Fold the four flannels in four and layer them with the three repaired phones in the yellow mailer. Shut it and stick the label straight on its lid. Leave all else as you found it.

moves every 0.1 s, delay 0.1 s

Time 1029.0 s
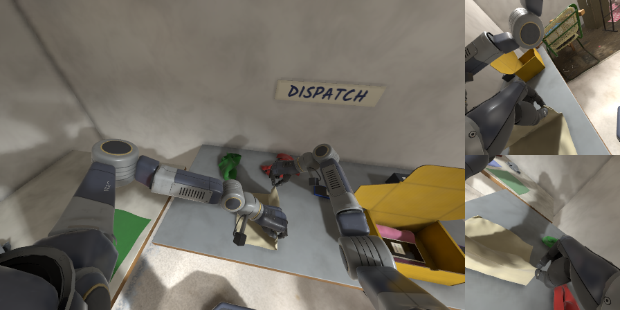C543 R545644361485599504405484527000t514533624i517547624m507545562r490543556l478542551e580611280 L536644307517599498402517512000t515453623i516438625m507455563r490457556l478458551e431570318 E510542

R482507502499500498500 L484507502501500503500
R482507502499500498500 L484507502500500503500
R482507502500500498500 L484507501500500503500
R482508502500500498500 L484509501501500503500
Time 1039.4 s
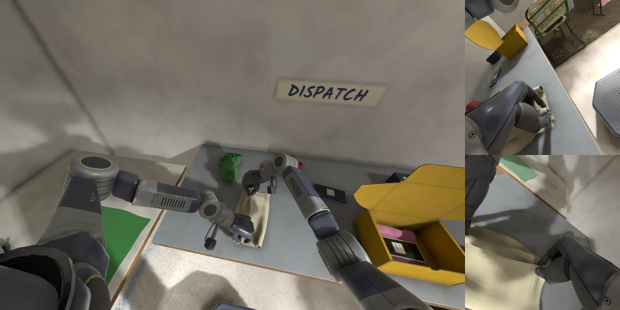C543 R521658359500600500405500531000t515537625i517552626m507545563r490543556l478542551e569614281 L511666311502600500401502512006t515469624i516439625m506457573r491459564l479460558e417577311 E510542

R498493500
hold
hold
R501500499
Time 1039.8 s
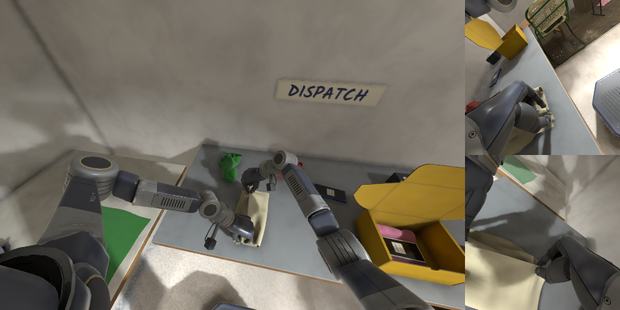C543 R520655360500600500405500531000t515537625i517552626m507545563r490543556l478542551e569613282 L511666311502600500401502512006t515469624i516439625m506457573r491459564l479460558e417577311 E510542

hold
hold
hold
R501500499
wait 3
R500500499501500504500
R500500499503500508500
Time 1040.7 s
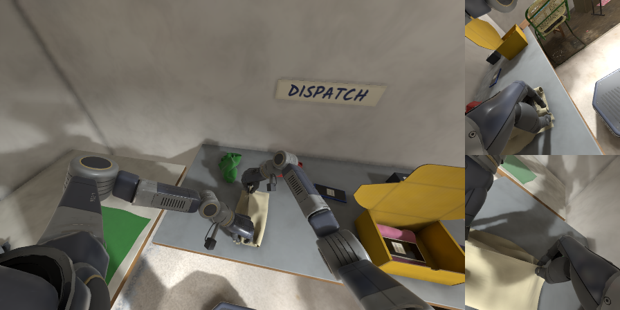C543 R520655360499600500405499531000t515537625i517552626m507545563r490543556l478542551e569613282 L511666311502600500401502512006t515469624i516439625m506457573r491459564l479460558e417577311 E510542

R501501498504500512500
R501502498505500514500
R500502499505500515500
R500501499505500515500
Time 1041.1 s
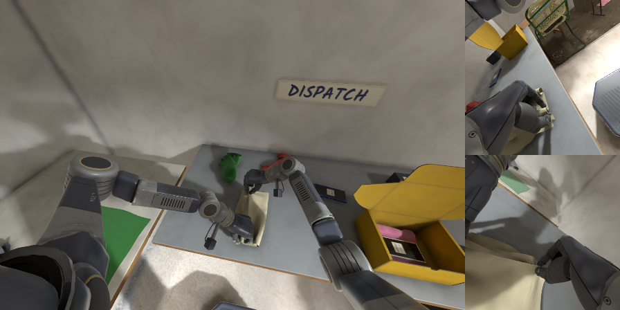C543 R519656360481598506407480530000t515537625i517552626m507545563r490543556l478542551e569617278 L511666311502600500401502512006t515469624i516439625m506457573r491459564l479460558e417577311 E510542

R501502498505500515500
R501502499505500515500
R500502499505500515500
R500502498505500515500
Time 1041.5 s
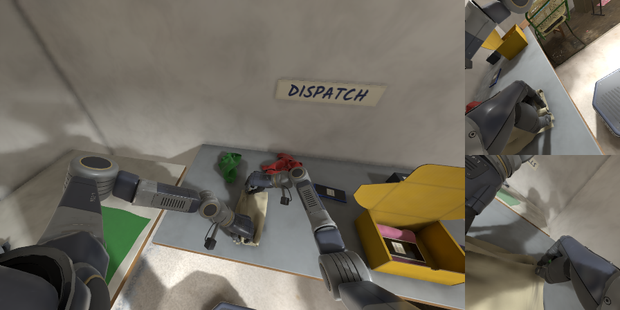C543 R518657360456589514415454527000t515537625i517552626m507545563r490543556l478542551e568621273 L511666311502600500401502512006t515469624i516439625m506457573r491459564l479460558e417577311 E510542

R500502498504500513500
R500501499503500509500
R499501499502500505500
hold
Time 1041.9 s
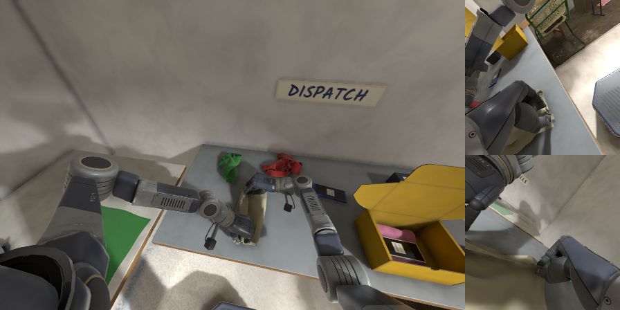C543 R518657360444581518423442525000t515537625i517552626m507545563r490543556l478542551e567622272 L511666311502600500401502512006t515469624i516439625m506457573r491459564l479460558e417577311 E510542

hold
hold
R501499499
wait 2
R501508499499500498500
R501516500498500495500 L501501499500500501500
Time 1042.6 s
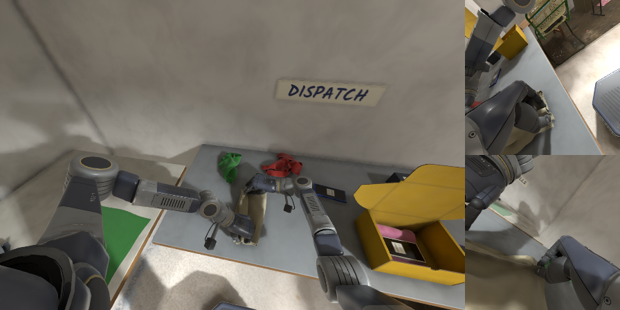C543 R518658360444581518423441525000t515537625i517552626m507545563r490543556l478542551e567622272 L511666311502600500401502512006t515469624i516439625m506457573r491459564l479460558e417577311 E510542

R501515500498500492500
R501508499497500489500
R501503499496500487500
R502502499496500486500 L500500499501500501500
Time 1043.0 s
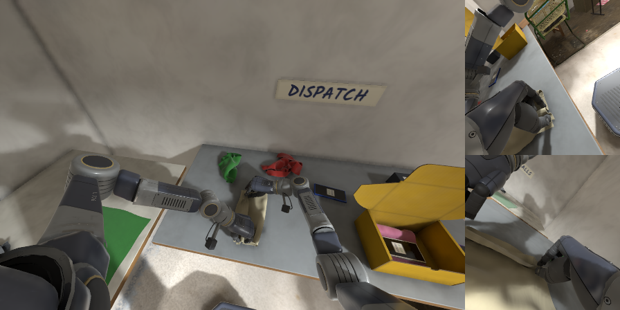C543 R519664360456589514416454527000t515537625i517552626m507545563r490543556l478542551e567621273 L511666311501600500401501512006t515469624i516439625m506457573r491459564l479460558e418577311 E510542

R502501499495500486500
R501500499495501486500
R500500499496500486500 L500500499500500501500
R500502499496500487500
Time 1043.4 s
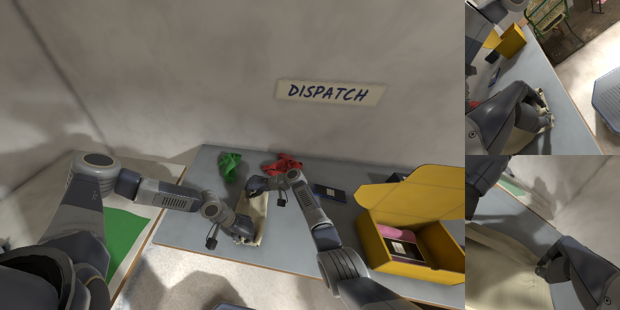C543 R520665360473596509409472530000t515537625i517552626m507545563r490543556l478542551e568619275 L511666311500600500401500512006t515469624i516439625m506457573r491459564l479460558e419576312 E510542

R500502499496500487500e501490512 L500501499
R500501499496500487500
R500501499496500489500 L501501499500500501500
R500501499497500492500
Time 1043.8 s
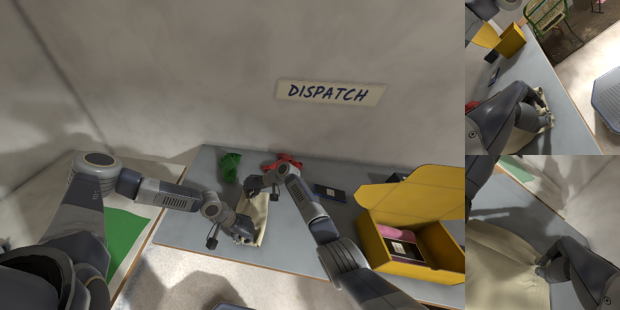C543 R521666360495600502405495531000t515537625i517552626m507545563r490543556l478542551e568615280 L511666311499600500401499512005t515469624i516439625m506457573r491459564l479460558e420575313 E510542

R500501499 L500501499
hold
R500500499500500500500
hold
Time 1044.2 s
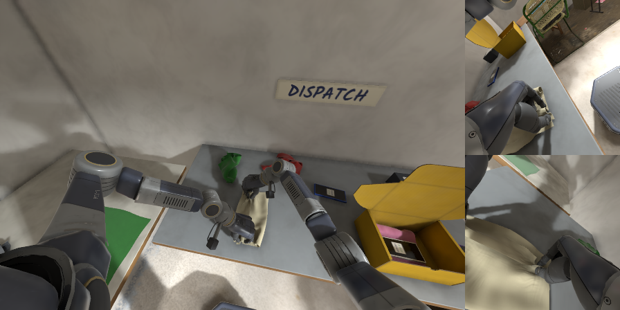C543 R521666360501600500405501531000t515537625i517552626m507545563r490543556l478542551e567614281 L511666311498600500401498512005t515469624i516439625m506457573r491459564l479460558e420575313 E510542

Ll500500501
Rt501507497i501496498m500499503r500499502l500499501 Lt500504500i500496501
R499501499t500495499i499509500m500498507r500499504l501499503 L499501499t500510500i499489501m500500501r499501501
Rt500487499i498519500m500499507r500497508l501498507 Lt500514500i499484501l500500501
R498500499t499485500i498519500m500500506r500499505l501499505 L499501499t500513500i499483500r500500501
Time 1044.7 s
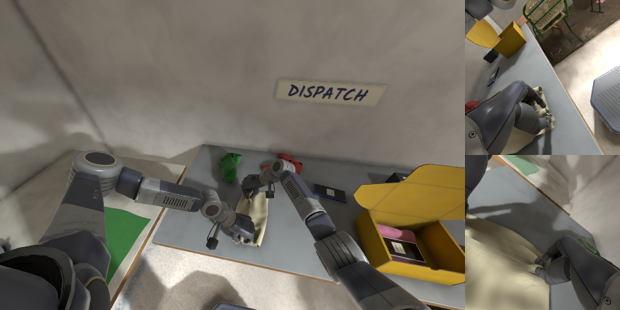C543 R521666360501600500405501531001t515534624i516556625m507543569r490542560l479540554e567614281 L511666311498600500401498512016t515476624i516434625m506457574r490460565l479461559e419575313 E510542

R498500500t500486500i499518500m500501504l500499503 L499501499t500510500i499485500r500500501
R498500500t500493500i499513499r500500502l500500502 Lt500504500i500489500
R498500500t500498500i499509499m500500502 L499501499t500501500i500492500
Ri499506500m500499502r500500502l500500502 L499501499t500499500
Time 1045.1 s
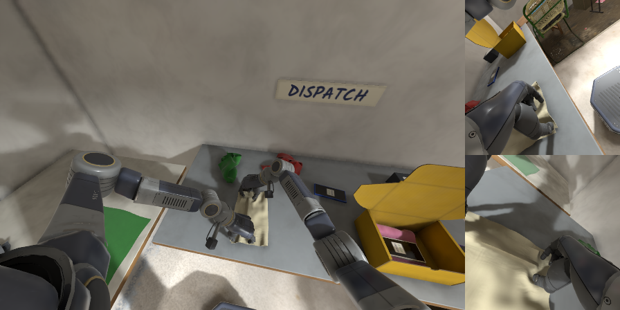C543 R520666360501600500405501531022t515522624i515573624m507544572r490541563l479539557e567614282 L510666311499600500401499512030t515485624i515422625m506457574r490460566l479461559e419575312 E510542

R499500500t500508499i500497500r500500502 L499501499
R498500500t501518497i502485499m500500498r500500499l500500499 Lt500497500i500498500
Rt502525493i503476495m500500497r500500497l501500497 L499501499500500500500t500492499i500506500m500500499r500500499l500500499
R498500499t502522493i503478494m500500497 Lt501487498i501513499m500500497r500500497l500500497
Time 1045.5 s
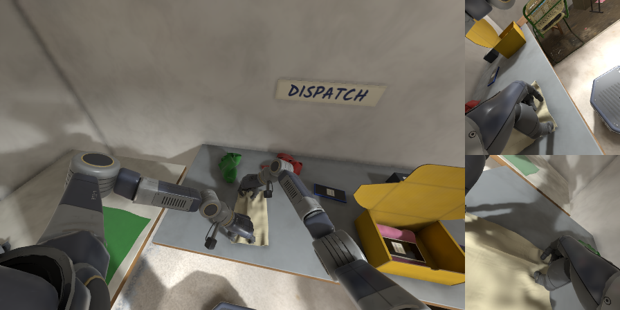C543 R519666360501600500405501531002t516537622i516563623m507544572r490541564l478539557e566613282 L510666311499600500401499512028t515482624i515419625m506457574r490460566l479461559e418576312 E510542

Rt501512497i501488497m500500497r500500497l501501498 L499501499t501484497i501517498
R498499499t500502501i500499501m500500497r500500497l501501498 Lt501490499i501512499m500500497r500500497
R498499500t500499502i500502502m500500497l500501498 L499500499t500496500m500500497r500500497l501499498
Rt500498501i500502501m500500497r500500497l500500498 L499500499t500501501i500500501m500500497l501499498
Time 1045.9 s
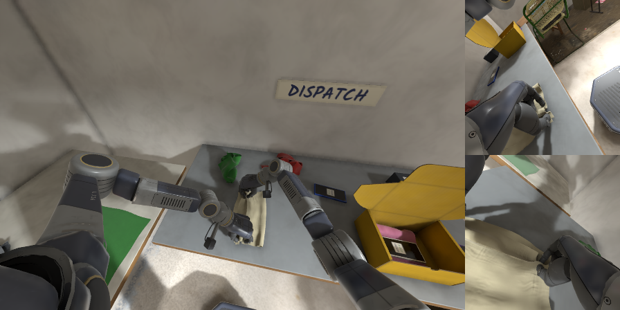C543 R518667361501600500405501531000t516542621i517558623m507544568r490541560l479540554e566613282 L509666311499600500401499512007t516468622i516434624m506457570r490460562l479460556e418576311 E510542

Rt499497501i499502501m500500497l500500498 Lm500500497r500500497l501499498
R500499499t499497501i499503501m500501498r500501498l500501499 Li500499501r500499498l500500498
Rt499496502i499504502m500501500r499501500 Lt499501501m500499499l500500499
Rm500500502r500501502l500500502 Lt499502501i499498501m500499501r500499501l500500501
Rm500499503r500500503l500499503 Lm500500502r500500502l500501502
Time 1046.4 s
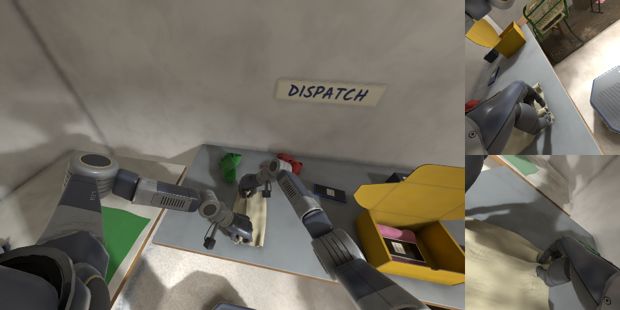C543 R518666361501600500405501531000t515539623i516560624m507544566r490541558l479541553e566613282 L509666311499600500401499512009t516469623i516434624m507457567r490459560l479460554e418576311 E510542

Rm499499503r500499503 Lt500501500m500500503r500500503
Rm499500503r500499503l501499502 Li500499500m500500503l500501502
Rm500500503l501499502 Lr500500502
Rt500498500i499502500m500500502r500500502 L500500499i500498500m500500502
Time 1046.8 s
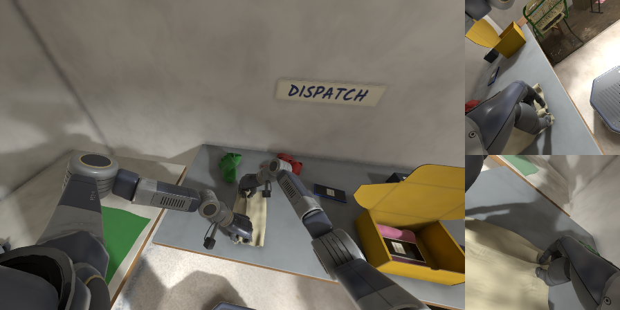C543 R518666361501600500405501531000t515537624i516561625m506543570r490541562l479540556e566613282 L509666311499600500401499512010t515470624i516434624m507456570r490459563l478461557e418576311 E510542

R500498499t500493501i499506501m500500502r500500502l500500502 L500498499t500504501i500497501m500500502r500500502l501500502
R500495499t500487501i499509501m500500502r500500502l500500502 L500495499t500507501i500495501m500500502r500500502
R501492499t500486501i500509501m500500502r500500502 L501492499500500499500t500508501m500500502r500500502
R501489499t500490500i500506500m500500502r500500502l500500502 L501490499i499497500m500500502r500500502l500500501e498495500
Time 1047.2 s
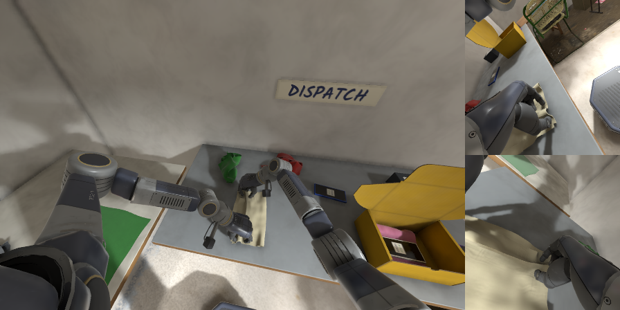C543 R518665361501600500405501531015t515526625i515569626m506543572r490541565l479539559e566613282 L509664311499600500401499512018t515476625i516429625m507456573r490459565l479461558e417575311 E510542

R501488498m500500502l500500501 L500489499l500500501e499492501
R502488498500502501500 L500488499500498500500
R503488498499506502500 L499487500499494499500
R506487497498510502500 L497487503498490499500
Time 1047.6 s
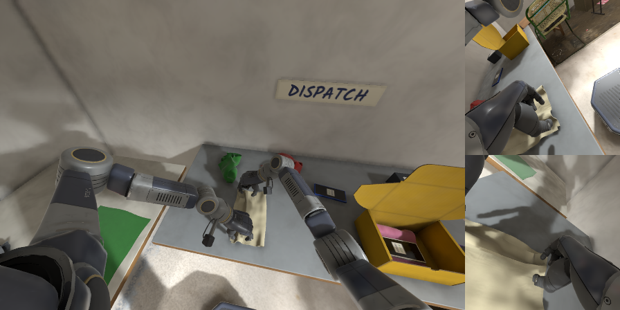C543 R518660360499600499406499535021t515521624i515572626m506543574r490541566l479539560e567614281 L509659311500600499400500508021t515479625i515428625m507456574r490459566l479461559e416570311 E510542

R509487495498512501500 L494486505498488500500
R512488493498513501500 L491486506498488500500
R515488492498513501500 L490487508498488500500e492484496
R516488491497513501500 L489487510498488500500
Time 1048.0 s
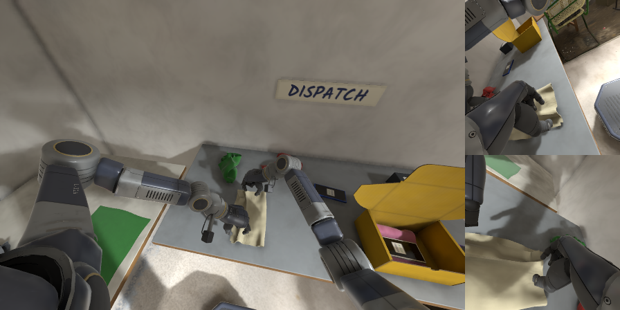C543 R523655358497600497414499550021t515521624i515572626m506543574r490541566l479539560e570616278 L506654314501600496400501492021t515479625i515428625m507456574r490459566l479461559e413565310 E510542

R516490491497513502500 L489488511498488500500
R516492491498513502500 L490490511498488500500
R516493490498514502500 L491492511498487500500
R517493490498514502500 L492492512498487499500e496491496
